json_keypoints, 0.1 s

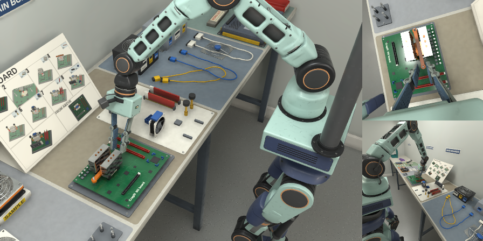R 516 324 76, 0 34 -94, 100 1 0, 24. Base. Camera -66 1013 1008, 34 -65 -68, -88 -47 2
{"arm": {"points": [516.6, 282.9, 188.8, 494.4, 323.3, 75.8, 538.0, 323.7, 75.8]}, "base": [0.0, 0.0, 0.000]}

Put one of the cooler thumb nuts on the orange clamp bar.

{"arm": {"points": [515.8, 259.5, 220.9, 485.9, 290.9, 106.8, 528.3, 301.1, 106.9]}, "base": [-0.1, 0.1, 0.000]}
